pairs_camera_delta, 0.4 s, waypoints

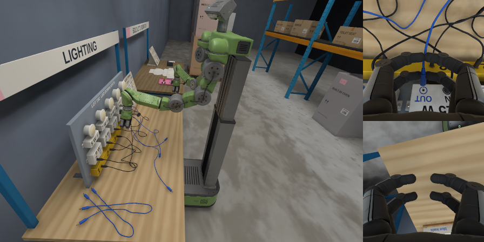R -61 -287 1776, -10 84 53, -17 51 -84, 22, tips 18 -19 131, 18 19 131, -18 19 131, -18 -20 131. L -394 44 1203, -23 82 52, 1 54 -84, 0, tips 19 7 131, 18 -5 131, -18 -11 129, -18 11 129. Base. Camera 1636, 10 -84 -54

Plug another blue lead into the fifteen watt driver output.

R: grip=-1 thumb thumb_x=+0 thumb_y=+0 thumb_z=+0 index index_x=+0 index_y=+0 index_z=+0 middle middle_x=+0 middle_y=+1 middle_z=+0 ring ring_x=+0 ring_y=+0 ring_z=+0 | L: position x=-9 y=+0 z=-1 grip=+1 thumb thumb_x=+0 thumb_y=-15 thumb_z=-12 index index_x=+0 index_y=+23 index_z=-18 middle middle_x=+0 middle_y=+21 middle_z=-13 ring ring_x=+0 ring_y=-21 ring_z=-13 | base forward=+0 left=+0 turn_left=+0.0
